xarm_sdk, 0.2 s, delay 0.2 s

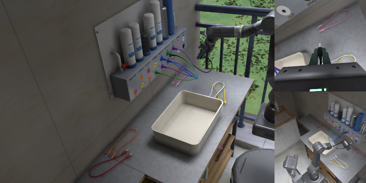R 606 -96 1073, 47 14 -87, -24 -93 -28, 12. Base. Camera -15 1428 1992, 51 -64 -58, -83 -54 -13
arm.set_servo_cartesian([605.7, -95.8, 1073.2, -162.4, -23.6, -22.0])
arm.set_gripper_position(96)
base.move(0.0, 0.0, 0.0)

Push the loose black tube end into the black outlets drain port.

arm.set_servo_cartesian([654.2, -126.8, 1132.2, -179.2, -44.7, -2.2])
arm.set_gripper_position(4)
base.move(0.1, 0.0, 0.0)
